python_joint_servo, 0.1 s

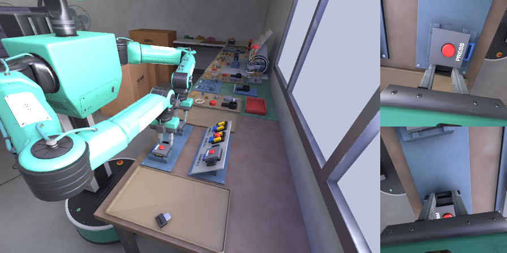R joints 82 29 -92 116 -99 87 -3, 469 -50 50, 1 1 -100, 100 0 1, 33. L joints 81 41 -91 121 81 -88 -9, 467 140 49, -1 1 -100, -100 -1 1, 33. Torso joints 565. Base. Camera 719 -559 521, -22 79 -57, 96 29 3
right.servo_j([1.431, 0.500, -1.600, 2.020, -1.732, 1.527, -0.050])
right.gripper.move(0.033)
left.servo_j([1.419, 0.710, -1.586, 2.106, 1.415, -1.542, -0.165])
left.gripper.move(0.033)
torso.move(0.565)
base.move(0.000, 0.000, 0.000)

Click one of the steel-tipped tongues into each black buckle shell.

right.servo_j([1.434, 0.471, -1.604, 2.004, -1.730, 1.542, -0.033])
right.gripper.move(0.000)
left.servo_j([1.424, 0.735, -1.595, 2.115, 1.417, -1.517, -0.180])
left.gripper.move(0.000)
base.move(0.000, -0.001, -0.003)
